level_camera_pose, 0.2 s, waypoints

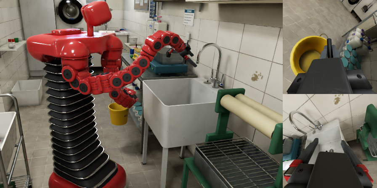R 326 287 1355, 68 58 45, 10 53 -84, 80. L -186 836 2044, -36 55 75, 50 -57 66, 15. Camera 1448, 1 36 93, 100 -4 0
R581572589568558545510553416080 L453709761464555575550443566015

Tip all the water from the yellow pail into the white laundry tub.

R581565589 L454703761464555575550443566000
